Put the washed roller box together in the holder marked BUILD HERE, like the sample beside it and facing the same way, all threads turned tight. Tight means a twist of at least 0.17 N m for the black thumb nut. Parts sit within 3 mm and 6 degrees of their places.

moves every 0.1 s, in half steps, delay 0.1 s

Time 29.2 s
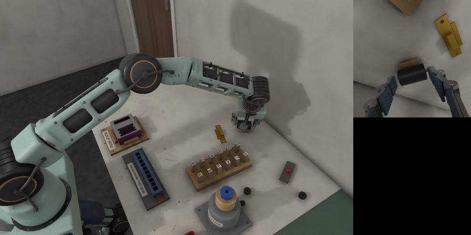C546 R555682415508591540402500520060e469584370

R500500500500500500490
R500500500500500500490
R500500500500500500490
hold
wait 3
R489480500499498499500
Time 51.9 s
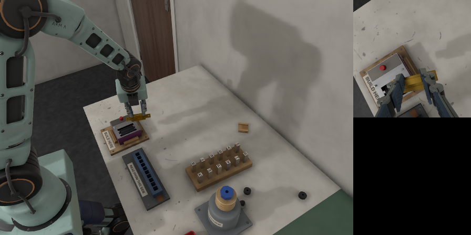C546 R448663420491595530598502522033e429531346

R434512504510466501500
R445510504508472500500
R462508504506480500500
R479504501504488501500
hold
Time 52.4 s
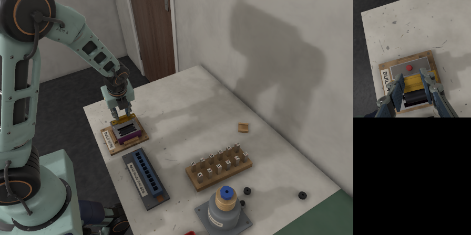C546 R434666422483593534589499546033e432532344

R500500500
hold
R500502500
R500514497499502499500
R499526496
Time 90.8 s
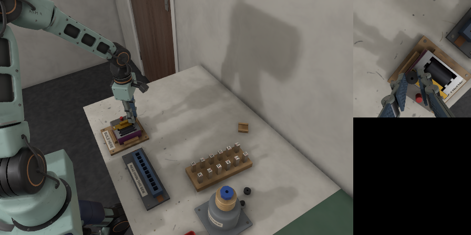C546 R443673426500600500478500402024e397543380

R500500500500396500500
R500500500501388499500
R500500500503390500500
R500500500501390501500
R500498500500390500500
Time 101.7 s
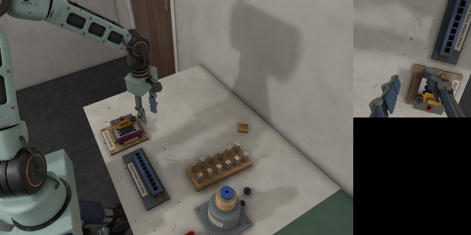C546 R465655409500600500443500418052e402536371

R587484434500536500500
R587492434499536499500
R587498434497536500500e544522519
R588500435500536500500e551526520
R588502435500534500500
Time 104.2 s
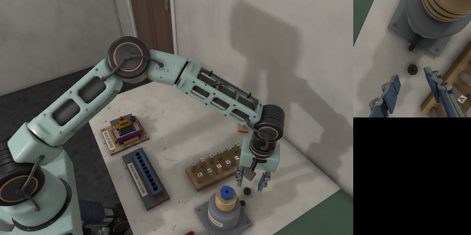C546 R544679347500600500404500529052e466575369

R497528497500514500500
R497536497500512500500
R497536497500508500500
R499528499
R500518500
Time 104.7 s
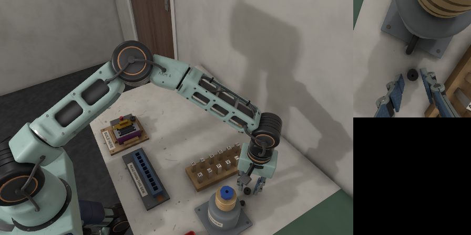C546 R544686346500600500407500536036e467579370

hold
hold
R500500500500500500464
hold
hold
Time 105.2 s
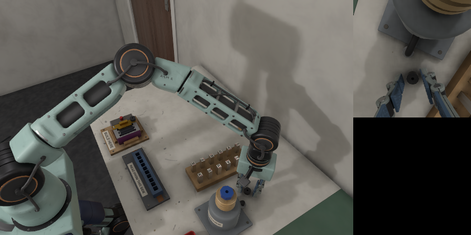C546 R544688346500600500407500537035e468580370

hold
hold
hold
hold
hold
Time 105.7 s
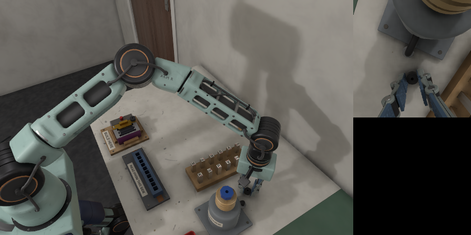C546 R544688346500600500407500537022e468580370

R496474504500494500500
R493446510500486500500
R489422517500476500500
R484412527499468501500e463450508
R474420534499466501500e458452514
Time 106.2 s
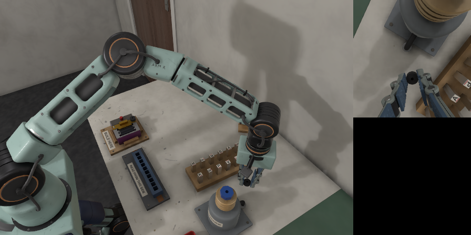C546 R542675349500600500403500524022e464573370

R462436541499466501500e453452515
R449456548500464500500e446454517
R436474558501464501500
R426488562500464503500
R423498565499466501500
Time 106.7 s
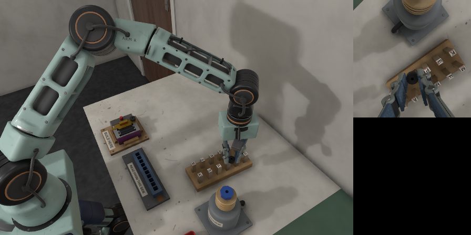C546 R529662362500600500400500491022e449560374

R419502569499464501500
R418500568499464501500
R421500565501466501500
R421500565501466501500e441474508
R421500565500464503500
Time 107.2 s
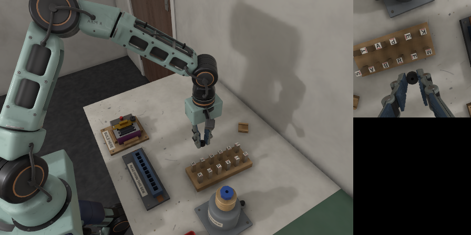C546 R507662380500600500409500458022e431549377

R419500566500464503500
R421500565501466501500
R422502560500466500500
R418502556500464503500
R415502553500464503500
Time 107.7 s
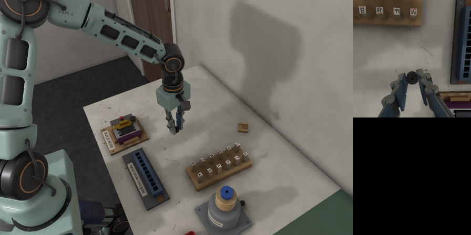C546 R485662398500600499428499430022e416543378

R415502548501466501500e452486494
R412504545501464501500e452486491
R409506539501464501500
R407506534501464501500
R405506526499466501500
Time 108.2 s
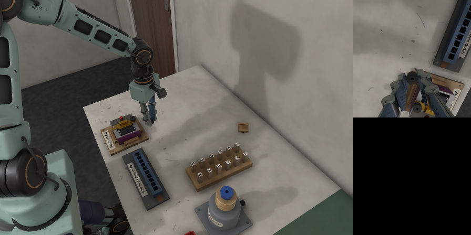C546 R464663410499600500453499412022e404539375

R405506524500466500500
R404508519501466501500
R407508514501466501500
R424508508500472503500
R443506503499480501500
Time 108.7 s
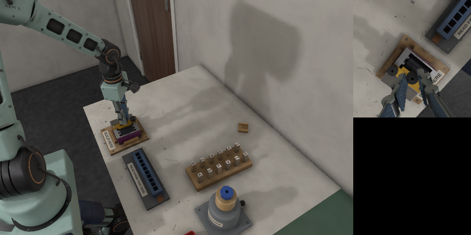C546 R435665416499600500487500401022e394535368

R470502501
hold
R500500500501500501500
hold
hold
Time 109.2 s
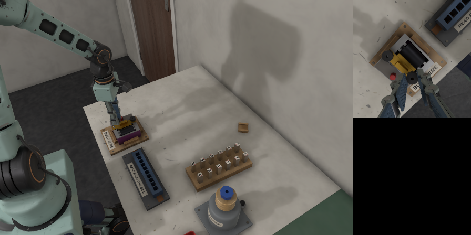C546 R430666417499600500493500400022e392534367

R483502500499504499500
R467504501497506497500
R472510503
R487516501
R497520500
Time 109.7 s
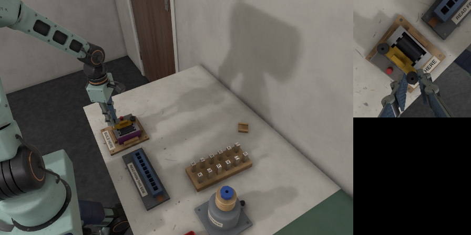C546 R424667417500600499490499400022e389534367

R500520500
R500520500500502500500
R500518500
hold
hold
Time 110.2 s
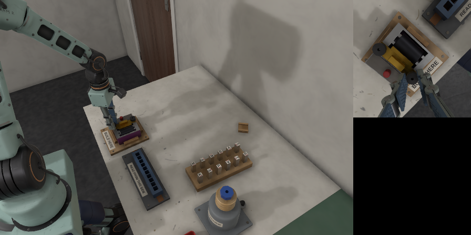C546 R424673417500600499490499401022e389536370

R500500500
hold
R500500500500492500510e494502503
R500500500500460500507
R500500500500428500500
R501500499501412501500
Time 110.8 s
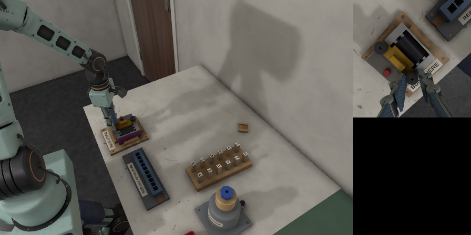C546 R424673417500600499502499400029e389536371

R500500500501406501500
R500500500501406501500
R500498500500408503500
R500498500500410503500
R501500501501422501487
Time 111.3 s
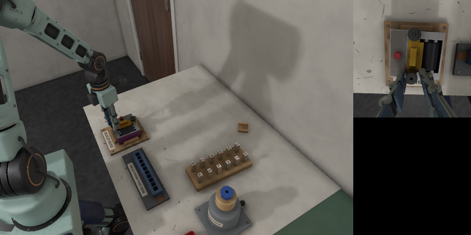C546 R424673417500600499571499430029e397535368

R500500500500494500500
R500500500499570499500e476504507
R500500500499606499500
R500500500499612499500
R500500500497610497500
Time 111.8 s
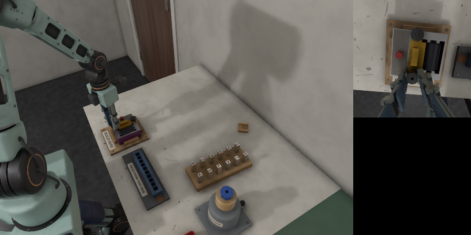C546 R424673417499600498567499426023e396535369

R500500500497610497490e460510514
R500502500497610497500
R500502500497596497510
R500500500499520499506
R500500500500436500500
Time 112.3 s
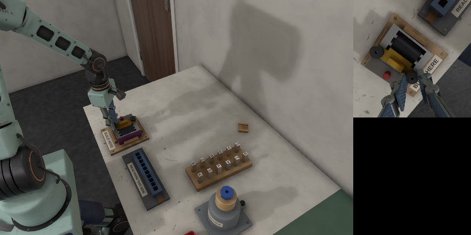C546 R424673417499600499474499403024e388537371

R501500501501396501500
R500500500501386501500
R500500500501388501500
R500500500501390501500e524496493
R500498500501388501500
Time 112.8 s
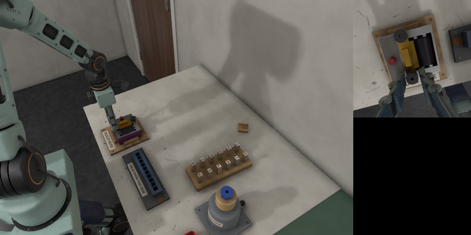C546 R424673417500600499555499416029e395535369

R500498500501404501487
R501500499500484500500
R500502500499564499500
R500502500499604499500
R500502500499612499500e466508511
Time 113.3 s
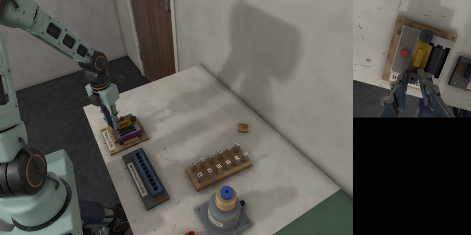C546 R424673417500600499582499442023e398535368

R499502501499612499500
R499502501497612497490
R500502500497612497500
R500502500499596499510
R500502500499520499506
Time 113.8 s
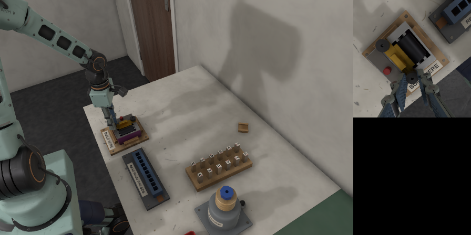C546 R424673417500600499491499400023e389537370

R500500500500434500500e513498499
R501500501501396501500
R500500500501388501500
R500498500501388501500
R500498500501388501500
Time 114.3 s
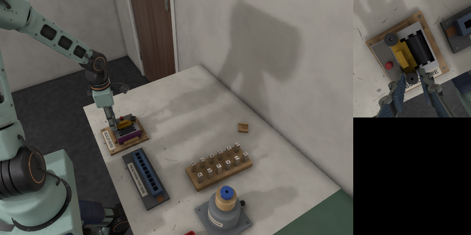C546 R424673417500600499536499407029e393536370

R500500500501390501500
R500500500501404501487
R500500500500480500500
R500500500499564499500e477504508
R500500500499604499500
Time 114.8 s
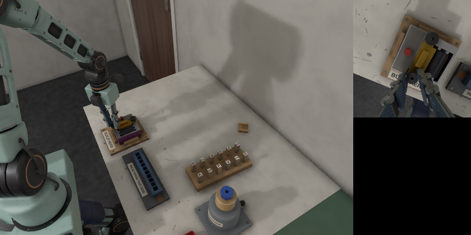C546 R424673417500600499593500462023e399534368

R500500500499612499500
R500500500499614499492
R500500500497610497500e463510511
R500500500497610497500
R500500500497596497510
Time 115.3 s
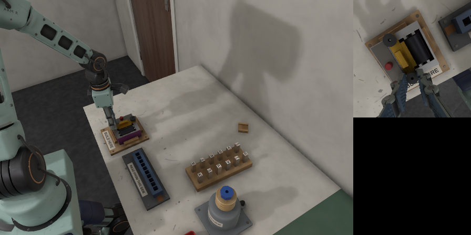C546 R424673417499600499522499402022e391536370

R500500500499518499507
R500500500500436500500
R503500500501396501500e528494494
R501500499501388501500
R500500500501388501500
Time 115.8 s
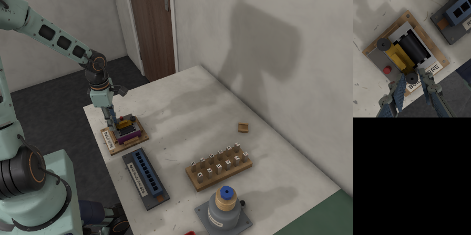C546 R424673417500600499516499401029e391536370

R500500500501390501500
R500500500500390503500
R500498500500406503487
R500500500500480500500
R500500500499564499500e477504506
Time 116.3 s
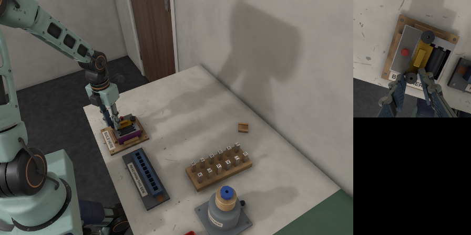C546 R424673417500600498592500461029e400534368

R500500500499604499500
R500500500499614499500
R500502500499612499500
R500502500497612497490e463510514
R500502500497610497500
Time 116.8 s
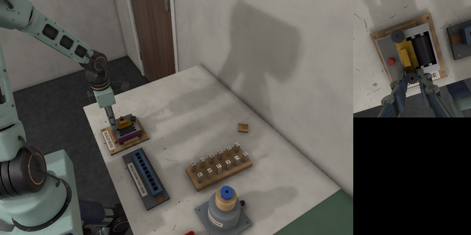C546 R424673417499600499531499405023e393536369

R499502501497594497510
R501502501499518499506
R501500501500436500500
R501498499501396501500
R500498500501388501500e528492492
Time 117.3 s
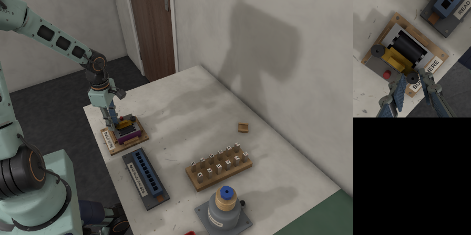C546 R424673417500600499495499400029e390537371

R500500500501390501500
R500500500501392501500
R500500500501400501500
R500500500501412501500
R500500500500450503500
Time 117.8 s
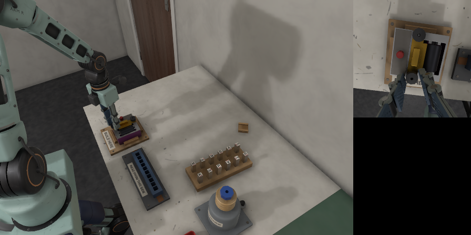C546 R424673417500600499583499444029e398534368

R500500500499482501500
R500500500
hold
hold
hold
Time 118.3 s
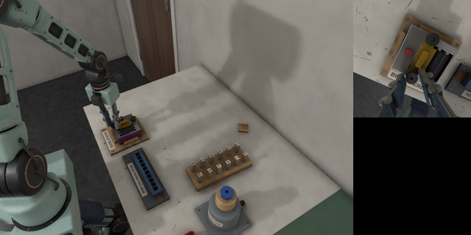C546 R424673417500600498593500464029e400534368

R500500500501544499487
R500500500500588497500e470504507
R497500500499606499500
R499500501499606499500
R500500500499604499500
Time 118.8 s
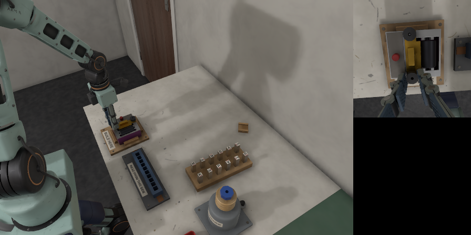C546 R424673417500600499563499422023e395535369

R500502500499606499500
R500502500499606499490e463512514
R500502500497590497510
R500500500499514499506
R500500500500434500500
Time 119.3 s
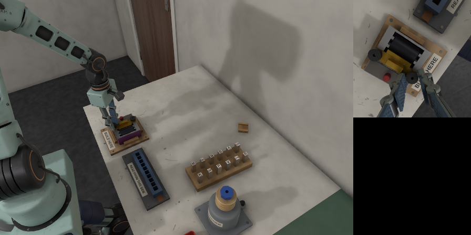C546 R424673417500600498472498404031e387537371

R503500500501396501500
R500500500501388501500
R500498500501388501500
R500498500501388501500
R500500500501388501500
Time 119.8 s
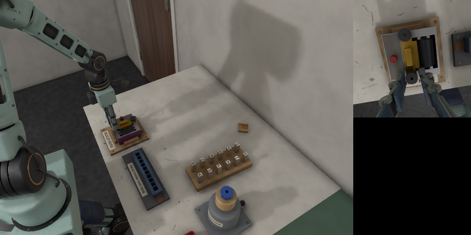C546 R424673417500600498563499423029e395535369

R500500500501404501488e520498494
R500500500499482501500
R500500500499566501500
R500500500499604499500
R500500500499612499500
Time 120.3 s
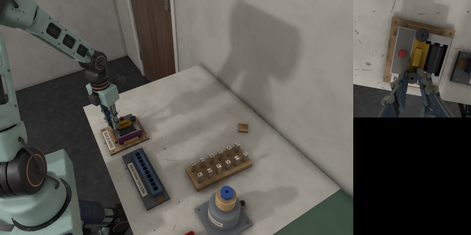C546 R424673417499600498575500434022e398535368

R499502501497612497492e463508511
R500502500497610497500
R500502500497612497500
R500502500499596499510
R500502500499518499507e486504506
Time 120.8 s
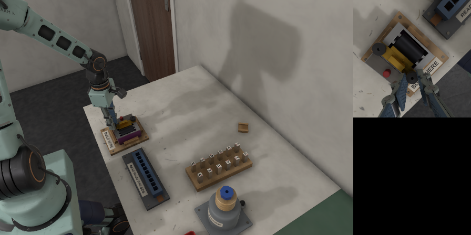C546 R424673417499600499482499402022e390536371

R500500500500434500500
R500500500501396501500
R500500500501388501500
R501500501501390501500
R501498501501390501500
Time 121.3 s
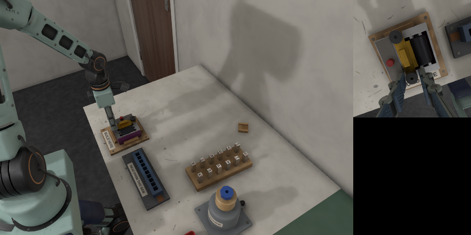C546 R424673417500600499547499412029e393536370

R501498499501390501500
R500498500501406501487
R500500500500482500500e499500501
R500502500499564499500
R500502500499604499500
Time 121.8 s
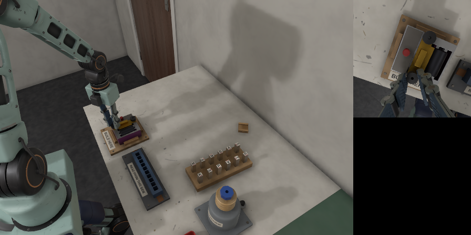C546 R424673417500600498590500457023e399534368

R500502500499612499500
R499502501499612499500e463510511
R499502501497614497490
R499502501497610497500
R500502500499596499510
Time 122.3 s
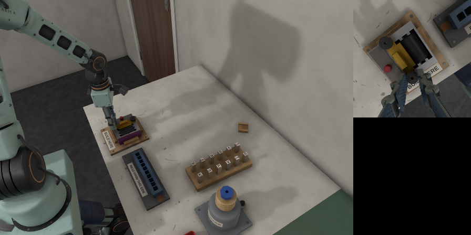C546 R424672417500600498501498400022e391536370

R500502500500518500507
R500502500501436501500
R500498500501398501500
R501498499501390501500
R501498501501388501500e527494493
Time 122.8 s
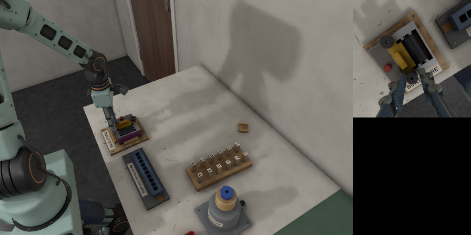C546 R424673417500600499526499403029e392536370

R500500500501388501500
R500500500501388501500
R501500499501402501487
R500500500500482500500
R499500501499566499500
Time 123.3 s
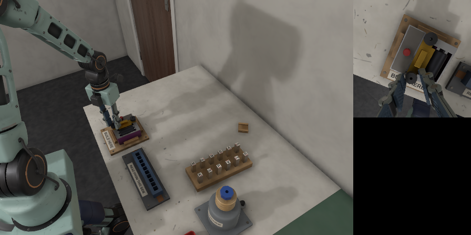C546 R425673417500600499593500463027e399534368

R500500500499606499500e469506511
R500500500499612499500
R500500500499612499500
R500500500497614497490
R500500500497610497500
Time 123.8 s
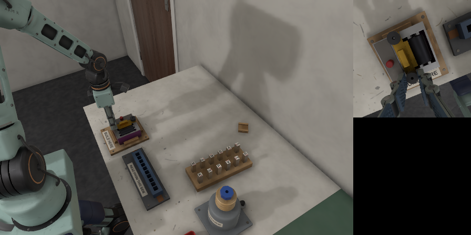C546 R424673417499600499521499402023e393535370

R500500500497594497510e465512513
R500500500499520499506
R500500500500436500500
R503500500501396501500
R500500500500390503500
